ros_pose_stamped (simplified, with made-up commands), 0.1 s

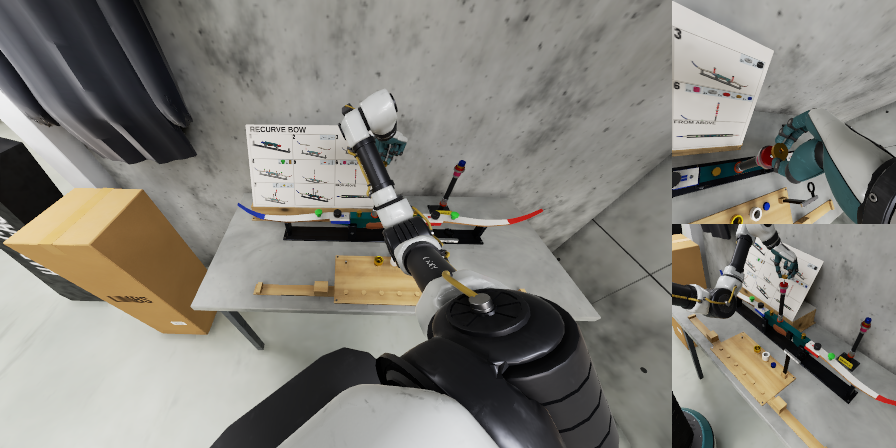R 499 -538 360, -1 -2 -100, 33 -94 1, 20, tips 15 29 124, 25 64 126, 6 64 125, -10 43 56, -22 41 51. Base. Head -34 47. Camera 59 -51 756, 56 -38 -73, -57 -82 0
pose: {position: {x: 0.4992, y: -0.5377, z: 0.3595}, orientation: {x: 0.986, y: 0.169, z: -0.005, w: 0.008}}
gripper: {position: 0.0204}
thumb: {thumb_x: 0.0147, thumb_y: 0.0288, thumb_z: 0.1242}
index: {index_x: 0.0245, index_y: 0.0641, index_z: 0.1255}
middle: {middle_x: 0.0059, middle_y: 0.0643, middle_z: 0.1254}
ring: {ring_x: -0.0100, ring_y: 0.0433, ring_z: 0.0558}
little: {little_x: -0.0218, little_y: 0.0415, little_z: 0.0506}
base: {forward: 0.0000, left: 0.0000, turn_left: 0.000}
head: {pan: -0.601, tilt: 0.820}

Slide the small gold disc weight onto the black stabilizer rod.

pose: {position: {x: 0.4977, y: -0.5374, z: 0.3555}, orientation: {x: 0.985, y: 0.169, z: 0.029, w: 0.010}}
gripper: {position: 0.0053}
thumb: {thumb_x: 0.0163, thumb_y: 0.0444, thumb_z: 0.1200}
index: {index_x: 0.0228, index_y: 0.0570, index_z: 0.1233}
middle: {middle_x: 0.0058, middle_y: 0.0566, middle_z: 0.1226}
ring: {ring_x: -0.0103, ring_y: 0.0427, ring_z: 0.0560}
little: {little_x: -0.0214, little_y: 0.0415, little_z: 0.0505}
